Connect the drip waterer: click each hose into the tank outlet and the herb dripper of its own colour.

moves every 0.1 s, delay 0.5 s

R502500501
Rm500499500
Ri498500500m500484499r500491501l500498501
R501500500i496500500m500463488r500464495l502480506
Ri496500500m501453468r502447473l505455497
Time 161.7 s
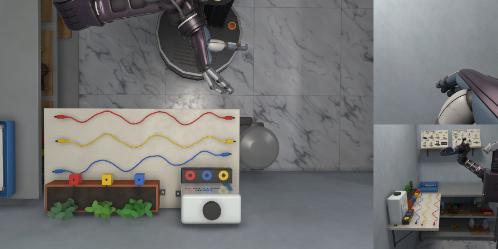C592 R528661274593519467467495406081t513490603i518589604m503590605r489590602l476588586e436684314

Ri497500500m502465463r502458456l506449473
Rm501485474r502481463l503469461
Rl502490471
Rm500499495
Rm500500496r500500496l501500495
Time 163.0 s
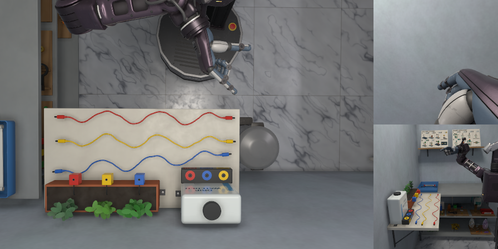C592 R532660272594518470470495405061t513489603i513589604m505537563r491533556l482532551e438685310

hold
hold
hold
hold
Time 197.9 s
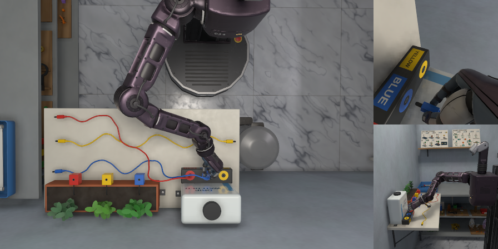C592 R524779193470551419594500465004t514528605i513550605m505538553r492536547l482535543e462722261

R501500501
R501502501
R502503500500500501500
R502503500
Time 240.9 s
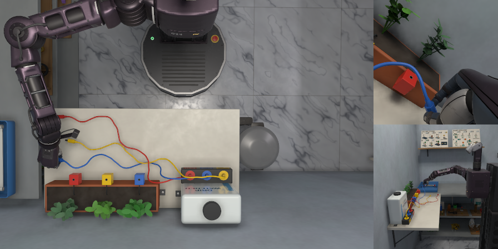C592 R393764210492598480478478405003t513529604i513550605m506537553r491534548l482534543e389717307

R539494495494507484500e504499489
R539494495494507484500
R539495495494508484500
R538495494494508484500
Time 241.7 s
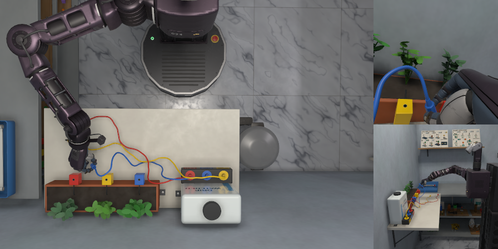C592 R425758205528588462448480417003t513529604i513550605m506537553r491534548l482534543e391716301

R536500485494508484500e516506475
R534502484494507485500
R528506486495506488500
R522508489496505490500
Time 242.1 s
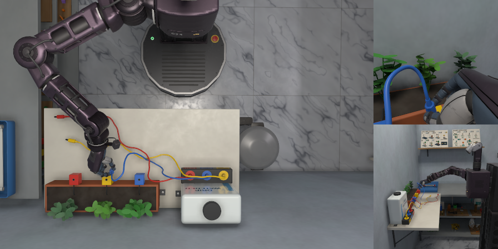C592 R441756201542576451435488425003t513529604i513550605m506537553r491534548l482534543e394718293

R513509494498503494500
R505507499
hold
hold
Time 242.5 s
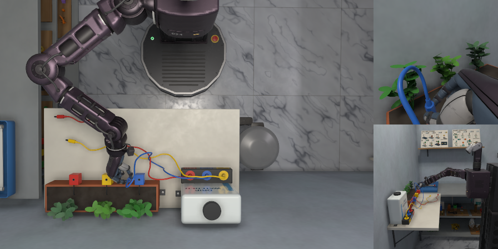C592 R455756194551562440426496433003t513529604i513550605m506537553r491534548l482534543e401721283

R501500501
hold
hold
hold
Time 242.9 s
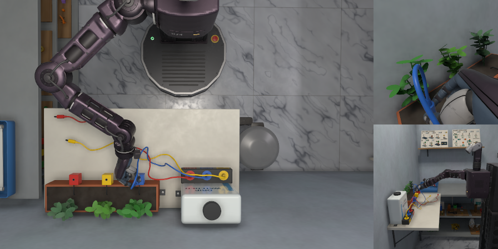C592 R459760192553556437423500436003t513529604i513550605m506537553r491534548l482534543e405725278

hold
hold
hold
R502504500501500503500
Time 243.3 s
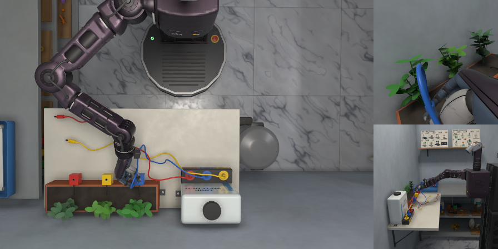C592 R459760192553556437423500436003t513529604i513550605m506537553r491534548l482534543e405726278

R502509500502500505500
R502512500502500505500
R501511500
R501509500
R501506501
R501503501
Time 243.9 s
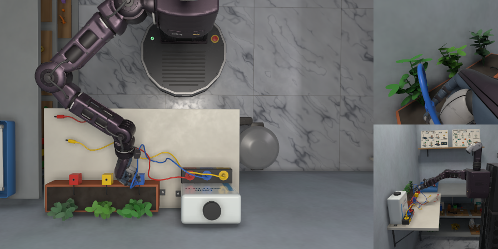C592 R459760192552558437423500436003t513529604i513550605m506537553r491534548l482534543e405726278

hold
hold
hold
hold
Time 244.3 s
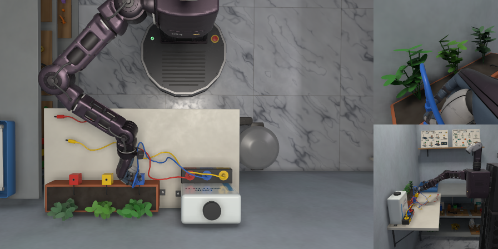C592 R460765191550561438423497436003t513529604i513550605m506537553r491534548l482534543e406728277

R501500501500500502500
R502500501499500503500
R502501501
R501502501e501499499
R500503501e501499499
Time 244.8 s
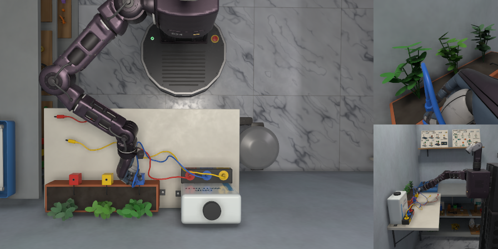C592 R460766191550561438423497436003t513529604i513550605m506537553r491534548l482534543e406728277

R501504501
R501504501
R501503501
R501502501
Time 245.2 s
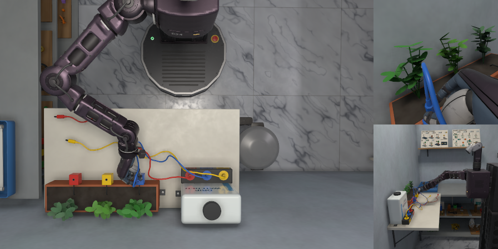C592 R460767191548562438423495436003t513529604i513550605m506537553r491534548l482534543e407729276

hold
hold
hold
hold
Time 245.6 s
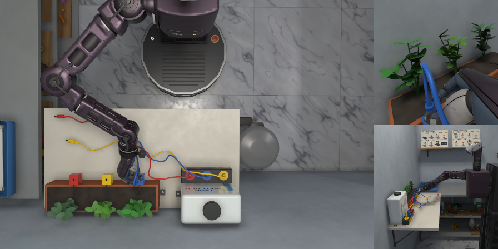C592 R460769191548562438423495436003t513529604i513550605m506537553r491534548l482534543e407729276

hold
hold
hold
hold
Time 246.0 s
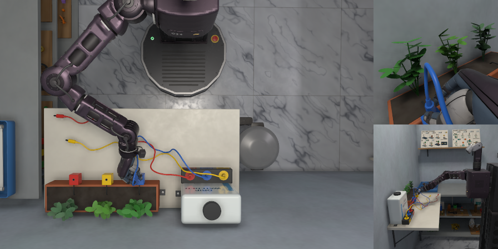C592 R460769191548561438423495436003t513529604i513550605m506537553r491534548l482534543e407729276

R501503501
R501505501t502522491i504478490r500501499l500501499
R501506501
R502507501r500501499
R502507500r500501500
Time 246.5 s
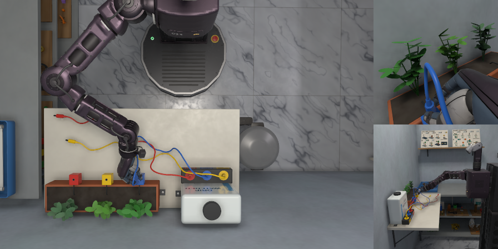C592 R460769191548561438423495436003t513529604i513550605m506537553r491534548l482534543e407729276

hold
R501502500
R501500500
R501500500
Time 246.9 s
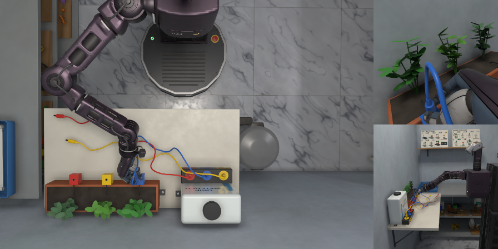C592 R460770192548561437423495436003t513529604i513550605m506537553r491535547l482535543e407730276

hold
hold
Rt502520492i504480491l500500501
R501500501t501510497i502490497m500500503r500500502l501499502
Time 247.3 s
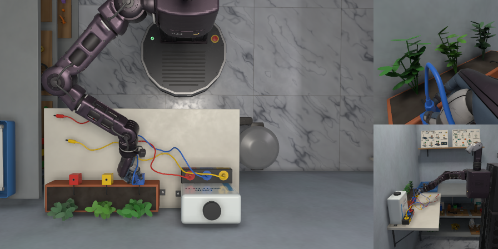C592 R460770191548561437424495436003t513529604i513550605m506537553r492536547l482535543e407730276

Rt500498500i500502500m500499504r500498507l501499504
Rt500494500i500506500m500499505r500499505l501498506
Rt499494500i499506500
Rt499495500r500500502
Rt500498500m500500502l500500501
R501498501i500500501l500500501
R501496501500501500500i500499500m499500502r500500501
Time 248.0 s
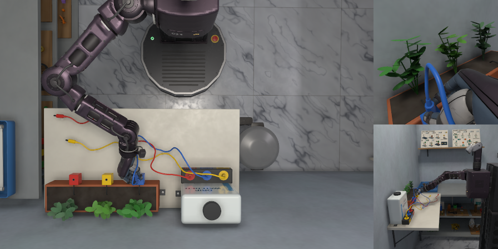C592 R460770191548561438423495436004t513528604i513551605m506537556r492535550l482534545e407730276

R501494501501502499500m499500502
R501492501501502498500
R501491501501502498500
R501492502502502498500m500501501
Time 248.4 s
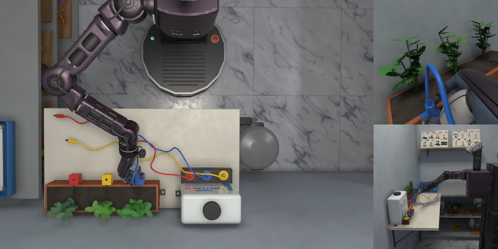C592 R460770191548562438423495436012t512522604i513557605m506536560r492534554l482533549e407730276

R501494501
R501496501500501499500
hold
R501499501
